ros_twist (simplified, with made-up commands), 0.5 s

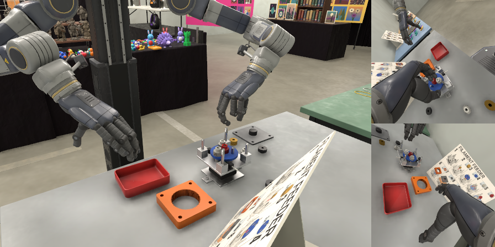R 439 -219 168, 0 0 -100, 73 68 0, 96, tips 15 -23 117, 21 117 117, 4 117 119, -13 118 115, -28 113 96. L 455 141 157, -1 0 -100, 7 100 0, 33, tips 15 -23 125, 24 -71 126, 7 -70 125, -10 -40 66, -22 -39 60. Base. Camera 955 -346 472, -75 49 -44, 55 84 0

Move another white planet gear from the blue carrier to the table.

right_twist: {linear: {x: 0.000, y: -0.001, z: 0.000}, angular: {x: 0.00, y: 0.00, z: 0.00}}
right_gripper: {position: 0.096}
right_thumb: {thumb_x: 0.000, thumb_y: 0.000, thumb_z: 0.000}
right_index: {index_x: 0.000, index_y: 0.000, index_z: 0.000}
right_middle: {middle_x: 0.000, middle_y: 0.000, middle_z: 0.000}
right_ring: {ring_x: 0.000, ring_y: 0.000, ring_z: 0.000}
right_little: {little_x: 0.000, little_y: 0.000, little_z: 0.000}
left_twist: {linear: {x: 0.012, y: -0.067, z: -0.060}, angular: {x: 0.01, y: -0.01, z: -0.61}}
left_gripper: {position: 0.033}
left_thumb: {thumb_x: 0.000, thumb_y: 0.000, thumb_z: 0.000}
left_index: {index_x: 0.000, index_y: 0.000, index_z: 0.000}
left_middle: {middle_x: 0.000, middle_y: 0.000, middle_z: 0.000}
left_ring: {ring_x: 0.000, ring_y: 0.000, ring_z: 0.000}
left_little: {little_x: 0.000, little_y: 0.000, little_z: 0.000}
cmd_vel: {linear: {x: 0.000, y: 0.000}, angular: {z: 0.000}}
